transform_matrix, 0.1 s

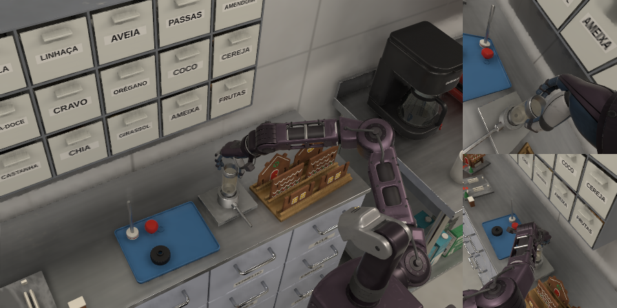R 595 -65 161, 0 -1 -100, 91 40 -1, 51, tips 13 7 104, 20 71 106, 5 71 106, -8 34 55, -18 33 50. Base. Camera -207 556 1322, 54 -42 -73, -56 -83 6
matrix: -0.405 0.914 -0.004 0.595 0.914 0.405 -0.010 -0.065 -0.007 -0.008 -1.000 0.161; gripper: 0.051; thumb: 0.013 0.007 0.104; index: 0.020 0.071 0.106; middle: 0.005 0.071 0.106; ring: -0.008 0.034 0.055; little: -0.018 0.033 0.050
base: 0.000 0.000 0.000

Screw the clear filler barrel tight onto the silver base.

matrix: -0.744 0.668 -0.005 0.596 0.668 0.744 -0.002 -0.066 0.003 -0.005 -1.000 0.160
